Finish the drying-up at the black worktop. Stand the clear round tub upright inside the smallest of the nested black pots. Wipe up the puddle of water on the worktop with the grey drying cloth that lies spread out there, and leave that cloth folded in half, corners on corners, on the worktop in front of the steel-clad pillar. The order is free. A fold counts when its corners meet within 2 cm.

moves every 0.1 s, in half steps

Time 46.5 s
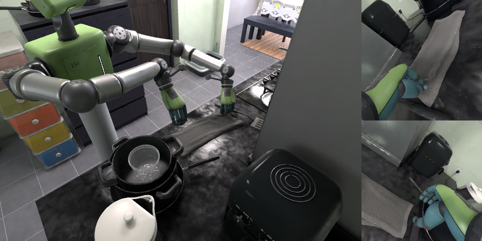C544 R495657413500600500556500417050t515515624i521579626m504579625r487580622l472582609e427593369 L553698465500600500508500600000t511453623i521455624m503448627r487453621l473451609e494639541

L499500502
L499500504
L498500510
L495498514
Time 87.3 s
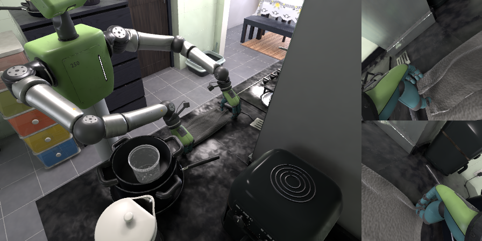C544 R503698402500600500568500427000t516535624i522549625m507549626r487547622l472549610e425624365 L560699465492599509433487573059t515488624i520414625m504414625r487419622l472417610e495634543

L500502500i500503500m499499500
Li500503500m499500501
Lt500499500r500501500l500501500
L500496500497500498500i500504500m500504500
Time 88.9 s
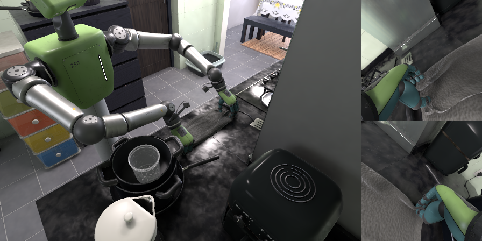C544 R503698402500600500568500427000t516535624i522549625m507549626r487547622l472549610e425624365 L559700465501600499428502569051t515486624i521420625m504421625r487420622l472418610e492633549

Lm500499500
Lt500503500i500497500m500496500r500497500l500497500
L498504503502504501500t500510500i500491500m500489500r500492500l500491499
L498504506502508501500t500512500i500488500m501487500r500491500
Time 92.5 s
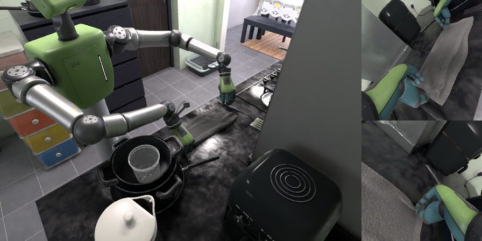C544 R503698402500600500568500427000t516535624i522549625m507549626r487547622l472549610e425624365 L553686473500600499491501600035t514478624i521428625m504429625r487428622l472426610e491629552

hold
hold
L499506502502502501500
L497514505502506501500
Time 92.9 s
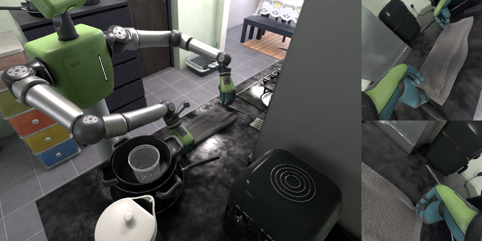C544 R503698402500600500568500427000t516535624i522549625m507549626r487547622l472549610e425624365 L553686473500600500491500600035t514478624i521428625m504429625r487428622l472426610e491629552

L495528511500514500500
L493540517500520500500e499506497
L491542516500518500500
L494538513500514500500
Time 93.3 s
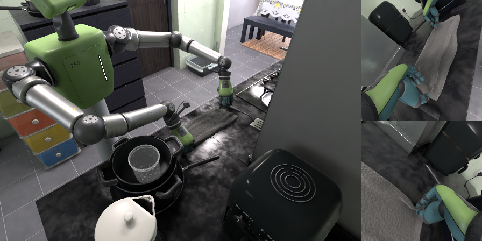C544 R503698402500600500568500427000t516535624i522549625m507549626r487547622l472549610e425624365 L552694476500600500503500600035t514478624i521428625m504429625r487428622l472426610e491631551

L495534507500510500500
L499526502
L500518500
L500510500t501498500i500501500r500501500l500501500
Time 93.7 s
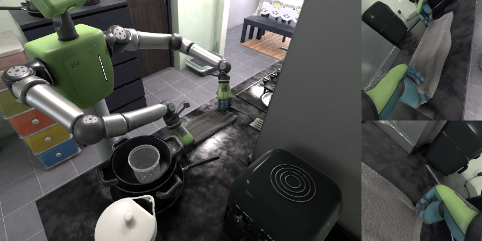C544 R503698402500600500568500427000t516535624i522549625m507549626r487547622l472549610e425624365 L551700477500600500508500600035t514478624i521428625m504429625r487428622l472426610e491633550

L499506497t501494500i500505500m500504500r500505500l500504500
L499502494
L499502494t500495500i500505500m500504500r500505500l500505500
L501502496t500496500i500506500m500504501r500505500l500505500
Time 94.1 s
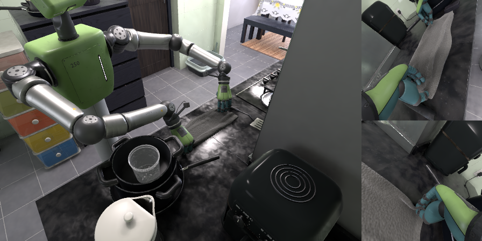C544 R503698402500600500568500427000t516535624i522549625m507549626r487547622l472549610e425624365 L551700476500600500508500600025t515472624i521432626m504433625r487433622l472430610e491634549

L501502496t500496500m500504501r500505500l500505500
L499502494t500496500i500506500m500504500r500505500l500506500
L499502494t500496500i500506500m500505500r500506500l500506500
L499502494t499496500i500506500m500505500r500506500l500506500
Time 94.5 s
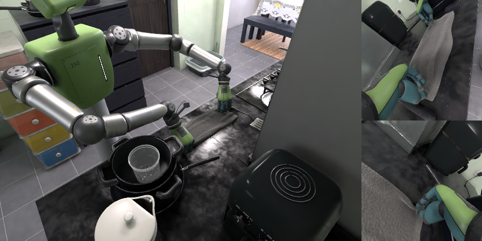C544 R503698402500600500568500427000t516535624i522549625m507549626r487547622l472549610e425624365 L551700475500600500508500600015t516468624i521438626m504438625r487439622l472437610e492634549

L499502494t499496500i500507499m500505500r500506500l501506500
L499502494t500495500i500507499m500505500r500506500l501506500
L501502496t500495500i500507500m500505500r500506500l500506500
L501502496t500495500m500504500r500506500l500506499
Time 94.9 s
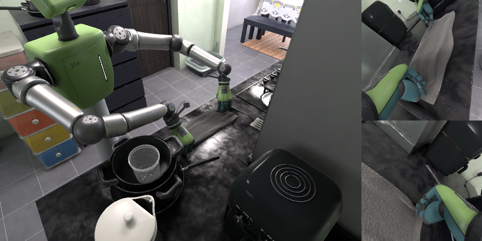C544 R503698402500600500568500427000t516535624i522549625m507549626r487547622l472549610e425624365 L551700474500600500508500600004t515464625i521445626m504444625r487446622l472445610e492634548

L501502496t500494500i500507499m500505500r500506499l500506499
L499502497t500492499i500507498m500505500r500505499
L500500500t500495499m500506500
L500496500t500496498i499503499m500507499
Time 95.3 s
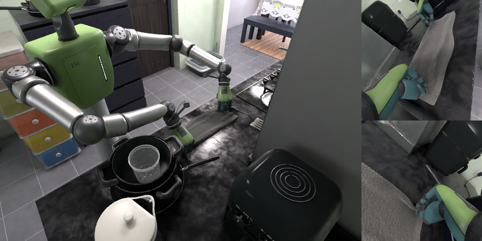C544 R503698402500600500568500427000t516535624i522549625m507549626r487547622l472549610e425624365 L551700473500600500508500600001t515464626i522448626m504447627r487452621l472451609e492634548

L500492500t500486496i499507498m500504498
L500488500t502473490i498513495m500506496
L500486500t504463484i498518492m501508495
L500486500t504462482i498518491m501510494
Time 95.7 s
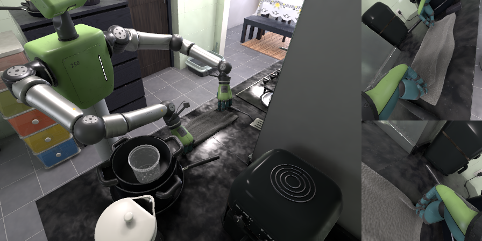C544 R503698402500600500568500427000t516535624i522549625m507549626r487547622l472549610e425624365 L551698473500600500508500600000t515463626i521450626m504448626r487453621l472451609e492634548

L500488500
L500488500i499519491
hold
hold
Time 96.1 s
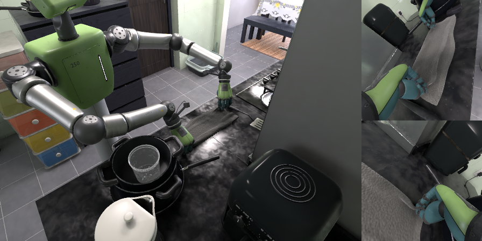C544 R503698402500600500568500427000t516535624i522549625m507549626r487547622l472549610e425624365 L551695473500600500508500600000t514462626i520448626m504448626r487453621l472451609e492633549

Li499520491
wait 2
L501498503
L499494504
L498492510
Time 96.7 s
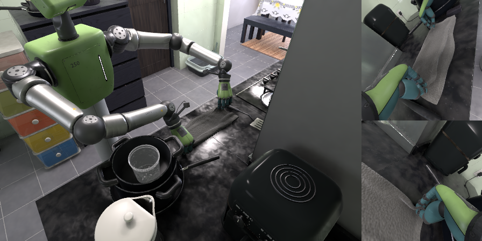C544 R503698402500600500568500427000t516535624i522549625m507549626r487547622l472549610e425624365 L551695474500600500508500600000t515462626i521449626m504448626r487453621l472451609e492632549

L497494515
L496496519
L497498522
L497500522
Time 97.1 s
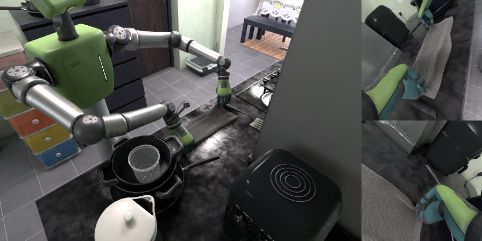C544 R503698402500600500568500427000t516535624i522549625m507549626r487547622l472549610e425624365 L550694478500600500508500600000t515462626i521449626m504448626r487453621l472451609e490631552

L497502518
L498502513
L499502509
hold
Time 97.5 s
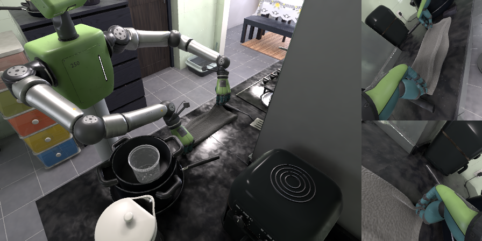C544 R503698402500600500568500427000t516535624i522549625m507549626r487547622l472549610e425624365 L550694481500600500508500600000t515462626i521449626m504448626r487453621l472451609e489630554

L500500500
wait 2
L499502502
L498504503
L495508507
L494510508
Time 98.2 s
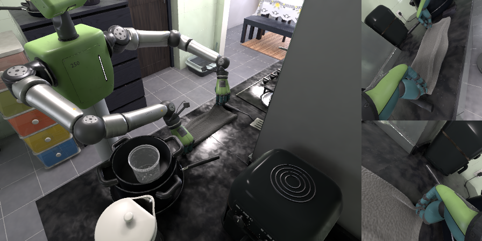C544 R503698402500600500568500427000t516535624i522549625m507549626r487547622l472549610e425624365 L549695481500600500508500600000t515462626i521449626m504448626r487453621l472451609e489630555

L495512507
L499514504
L501512503
L500508500
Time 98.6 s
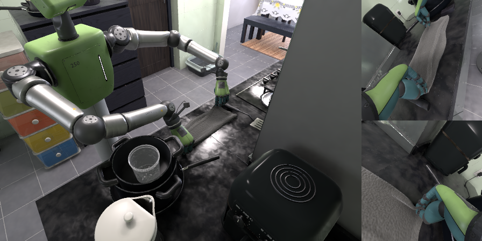C544 R503698402500600500568500427000t516535624i522549625m507549626r487547622l472549610e425624365 L548698483500600500508500600000t515462626i521449626m504448626r487453621l472451609e489631555

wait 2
L500500500
hold
Lt504464483i498519491
Lt503474489i498512495m501505497r500496501l499496501
Lt501493496i500498499m500495499r500489501l501493501
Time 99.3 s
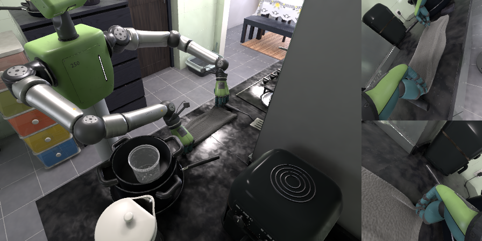C544 R503698402500600500568500427000t516535624i522549625m507549626r487547622l472549610e425624365 L548698482500600500508500600000t515462626i520448626m504448626r487452621l472450609e489631555

Lt501507499i501488500m500489500r500488500l501488501
Lt500510499i501487500m500489500r500486501l500488500
Lt500512500i501487499m500490500r500492500l500494499
Lt500506500i500495500m500496500r500495500l500494499
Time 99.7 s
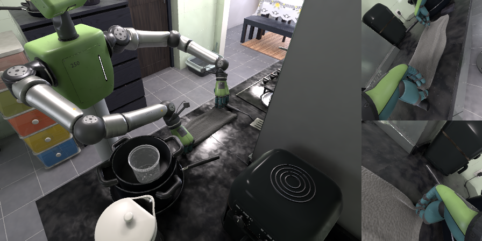C544 R503698402500600500568500427000t516535624i522549625m507549626r487547622l472549610e425624365 L548698482500600500508500600022t515471624i521435625m504435625r487436622l473437609e489631555

Lt500501500i500499500m500499500l500496500
Li500502500m500502500
L500496500
L500490500i500501500m500501500
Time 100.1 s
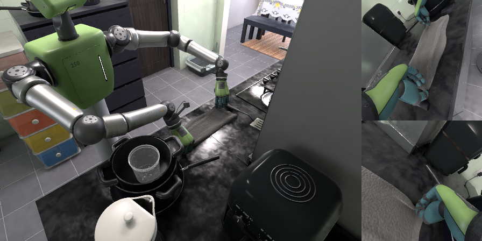C544 R503698402500600500568500427000t516535624i522549625m507549626r487547622l472549610e425624365 L548698483500600500508500600021t515471624i521436625m504436625r487436622l472433609e489631555

L500480500
L500474500
L501468498
L502466497500498500500t500503500i500497500m500497500r500497500l500497500
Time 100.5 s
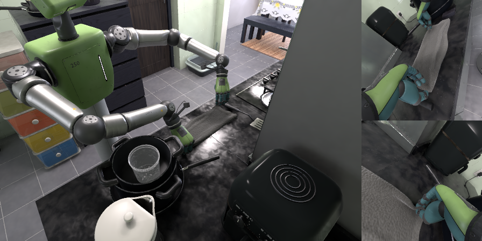C544 R503698402500600500568500427000t516535624i522549625m507549626r487547622l472549610e425624365 L549692482500600500507500600020t515471624i521436626m504436625r487435622l472433609e488629556

L505466486500492500500t500507500i500493500m500493500r500493500l500493500
L509470477500488500500
L513474467500484500500
L515478464500480500500
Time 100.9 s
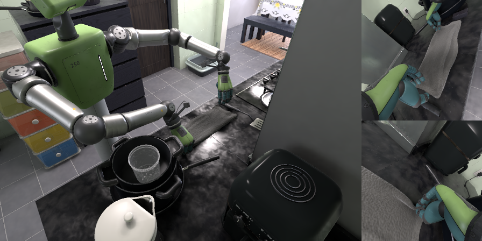C544 R503698402500600500568500427000t516535624i522549625m507549626r487547622l472549610e425624365 L551685477500600500497500600034t515477624i521429626m504429625r487429622l472427609e490628555

L510484471500484500500
L507490483500490500500e506494495
L504496491
hold
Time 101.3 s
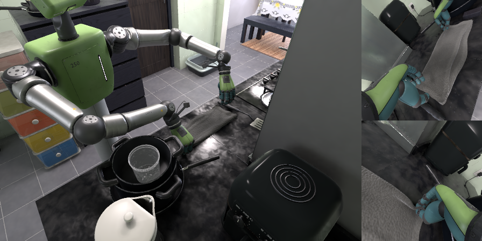C544 R503698402500600500568500427000t516535624i522549625m507549626r487547622l472549610e425624365 L552683473500600500491500600034t515478624i521429626m504429625r487429622l472427609e491627553

hold
hold
Rt502527489i497484493m498491495r500502500l500502500 L495514507t500495500i500506500m500505500r500506500l500505500
R498500499t501513495i498497497m497501497r500510501l499508500 L491530513
R498494499t500498500i499511501m497513499r500514500l499514500 L486548520t500495500i500506500m500505500r500506500l500505500
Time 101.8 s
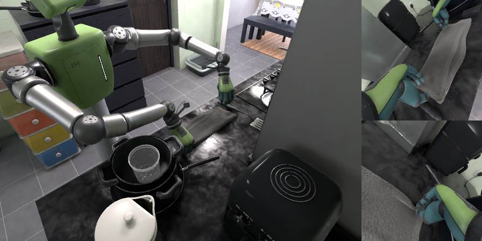C544 R503698402500600500568500427000t515535624i521550626m506549626r487549622l472551610e425624365 L551687475500600500491500600027t515474624i521433626m504432625r487433622l472430609e490628554

R500486500t500492501i499511500r500514500l500516500 L484558523t500496500i500506500m500505500r500505500l500505500
R500472500t500489501i500515499m499513499r501508499l500510500 L488552521t500496500m500505500l500505500
R500460500t500497501i500505499m500503500r500502500l501502500 L493538517t500496500
R502452501t500497500i500505499m500505500r500505500l501504500 L495526511t500497499i500503499m500501499
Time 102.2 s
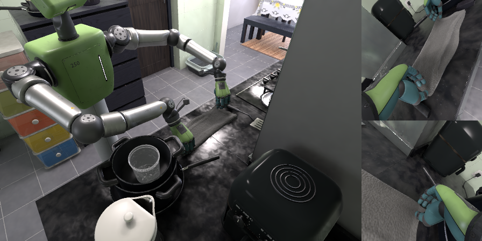C544 R503693402500600500568500427021t515528624i521565625m504564624r488562622l472565610e424621364 L549697479500600500491500600017t515470624i521439626m504438625r487438622l472436609e488629557

R502448501t500494500i500506500m500508501r500509500l501509500e502466494 L499518509t501490497i500507498m500503499r500507500l500507500
R500442500r500509500e500462493 L499512504t500499500i500501500m500501500r500502500l500502500
R500440500e499464494 L500508500t500496500i500502500m500502500r501505500l500505500
R500452500 L500504500t500493498i499503499m500502499
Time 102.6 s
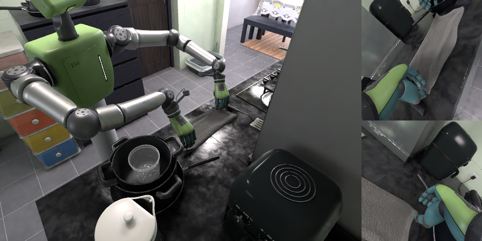C544 R503682402500600500568500427032t515523624i521570625m504571625r487570622l473573610e424614363 L548700480500600500491500600009t515465623i521442625m504439625r487441622l472440609e488630557

R500468500 Li499504499m500503500r500504500l501504500
R500486500 Lt500496499i500502499m500502500
R500496500 Lt500502501
L500496500t500504502i500499501r500502500l500501500
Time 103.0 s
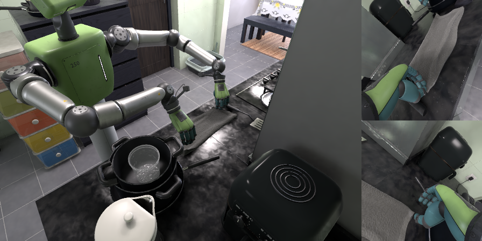C544 R503676402500600500568500427034t515522624i521571625m504572625r487571622l473574610e424611362 L548700480500600500491500600002t515460622i521445624m504442625r487445622l473444609e488630557

L500488500t500504501
L500476500t500504501i500499501l500501500
L502464497r500501500l500501500
L506454492t500504501i500495500m500497500r500493499l499492500
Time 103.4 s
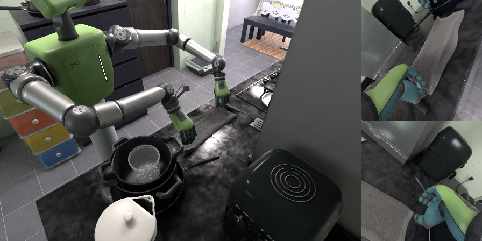C544 R503676402500600500568500427034t515522624i521571625m504572625r487571622l473574610e424611362 L548695480500600500491500600006t515464623i521444625m504442625r487447622l473445609e487628557

L509450484m500497501
L513452477r500492500l500494500
L515456471l501497500
L513466477
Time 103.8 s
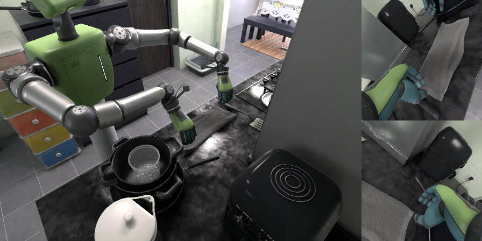C544 R503676402500600500568500427034t515522624i521571625m504572625r487571622l473574610e424611362 L551685475500600500491500600013t515467624i521439625m504439625r487439622l472437610e490628555

L507478486
L503490495
hold
hold
hold
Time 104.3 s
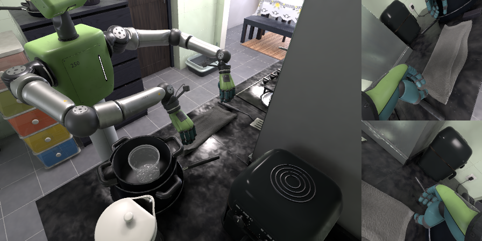C544 R503676402500600500568500427034t515522624i521571625m504572625r487571622l473574610e424611362 L552682473500600500491500600013t515467624i521439625m504439625r487438622l473436610e491628553

R498506503t500494500i500506500m500505500r500506500l500506500 L498504496500494500500t500506500i500494500m500494500r500494500l500495500
R494512508t500492500i500508500m500508500r500508500l500508500 L497508493500488500500t500512500i500489500m500488500r500491500l500489500e498492506
R490522515 L495514489500480500500t500516500i500484500m500484500r500485500l500485500
R486530520 L494518488500474500500t500518500i500483500m500483500r500483500l500482500
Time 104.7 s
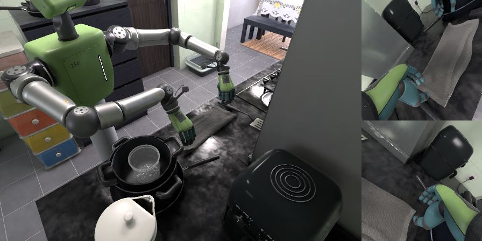C544 R502678404500600500568500427048t515516624i521578625m504578625r487578622l473581610e424613363 L552684472500600500482500598034t515477624i521429625m504428626r487429622l473426610e490627554

R484534523 L490524486500470500500t500513500i500487500m500487500r500486500l500488500
R483534527r500501500 L491524484500466500500l500493499
R483534527 L491522484500466500500
R483534525 L490522483500466500500
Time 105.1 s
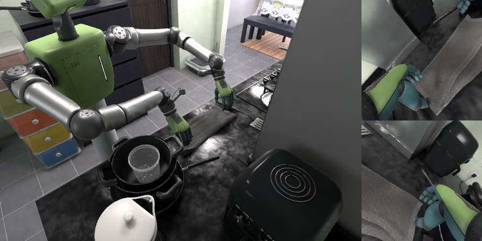C544 R498686410500600500568500427050t515514624i521579625m504580625r487580622l473582610e425618365 L550689469500600501458499591059t515490624i521416625m504416626r487415622l472414609e489627556

R483536525e506516512 L491522484498468499500
R484536523e507514515 L491524484498470499500
R489534519 L494526488500476500500
R492532512 L496528492500484500500
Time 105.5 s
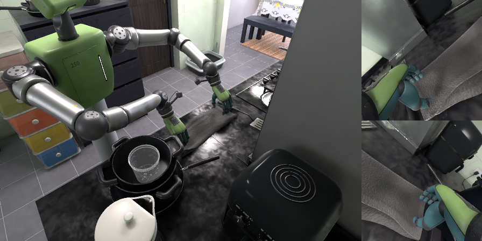C544 R495694415500600500568500427050t515514624i521579625m504580625r487580622l473582610e427622367 L548694466500600500439500580060t515490624i521416625m504415626r487415622l472413609e489628555

R497530505 L498530496500492500500
R499528502 L498526499
R500520500 L500520500
R500512500 L500514500
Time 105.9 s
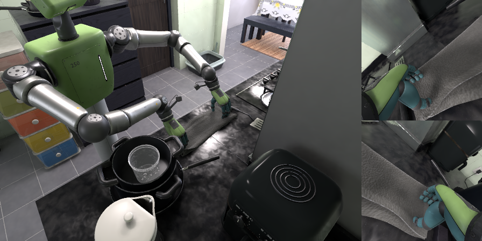C544 R494699415500600500568500427050t515514624i521579625m504580625r487580622l473582610e427625369 L548700465500600500437500577060t515490624i521416625m504415626r487415622l472413609e489631554

R502506501 L503506502
R505504503e499514504 L505502503
R509504508m501500500e500522510 L509502508
R511504512e501522513 L511502512t499500500
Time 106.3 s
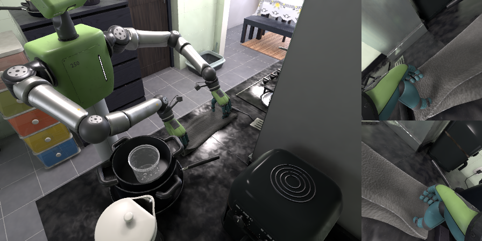C544 R495700416500600500568500427050t514514624i521579625m504579625r487580622l473582610e426628370 L549700466500600500437500577060t516491624i521416625m504415625r487415622l472413609e489631554

R513504514t501500500e504520515 L514502515
R513504514e503520514 L514502512
R510502510e499520512 L510502510
R507502507t502501501i500501501e497520508 L507502507i501500500
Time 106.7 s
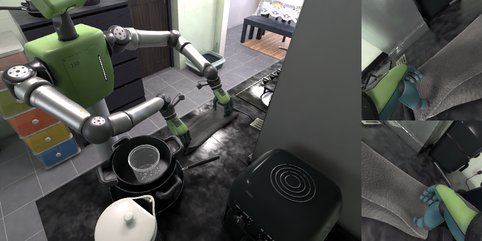C544 R498700418500600500568500427050t514514624i521579625m504579625r487580622l473582610e427632372 L551700468500600500437500577060t516491624i521416625m504415625r487415622l472413609e489630555

R502496504e498516503 L503496502
R502488501e496512499 L502486501i501500501m500501500
R500474500t501500500e496506495 L502470501t498500500
R499458497t500500499e501482491 L502456501t499500500i499500500
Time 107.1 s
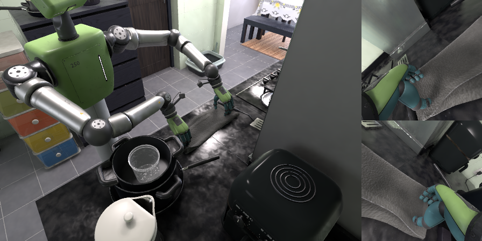C544 R498697419500600500568500427050t516515625i521580626m505579625r487580622l473582610e426634372 L552697469500600500437500577060t515491624i522415626m504416625r487415622l472413609e489629555

R499444487t499499499i500499499m499500500e501464484 L506444509t501500500
R500434478e497462476 L512434518500502500500t501500500m500499500
R500426468e492460470 L519424528500506500500
R500422461e488456468 L525422534499506502500
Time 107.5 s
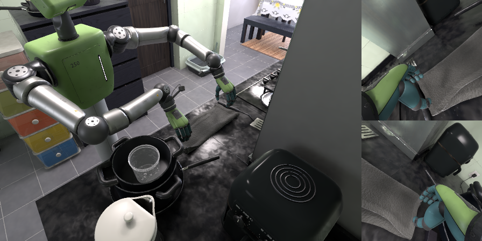C544 R498685416500600500568500427050t515514624i521579625m504579625r487580622l473582610e425626367 L554685472500600500438500578060t515491624i521416625m504416625r487415622l472413609e488624558

R498422457e487456466 L525422537499506502500
R497428462e486460471 L522428535500506500500
R500448471 L518446527500504500500
R501468481 L513468516500502500500
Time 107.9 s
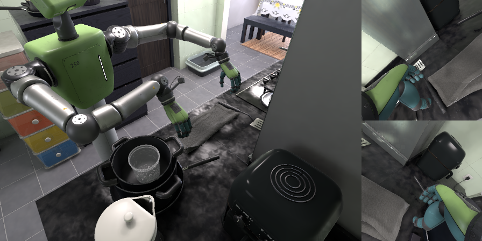C544 R498668406500600500568500427050t515514624i521579625m504579625r487580622l473582610e423618361 L559668480500600500441500581060t515491624i521416625m504415625r487415622l472413609e487619561

R500484490 L505484506
hold
L500500500
hold
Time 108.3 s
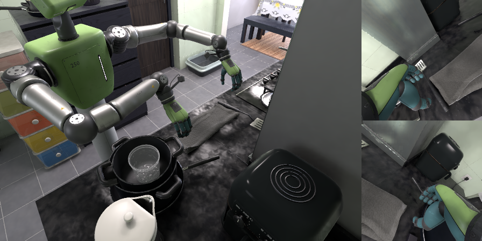C544 R498666405500600500568500427050t515514624i521579625m504579625r487580622l473582610e422617360 L560666481500600500442500581060t515491624i521416625m504415625r487415622l472413609e487619561

hold
hold
hold
hold
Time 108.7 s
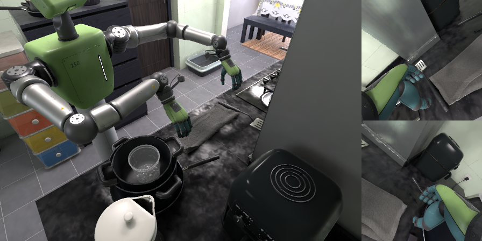C544 R498666405500600500568500427050t515514624i521579625m504579625r487580622l473582610e422617360 L560666481500600500442500581060t515491624i521416625m504415625r487415622l472413609e487619561

hold
hold
hold
hold
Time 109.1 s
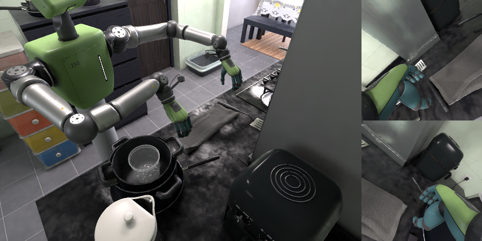C544 R498666405500600500568500427050t515514624i521579625m504579625r487580622l473582610e422617360 L560666481500600500442500581060t515491624i521416625m504415625r487415622l472413609e487619561

done
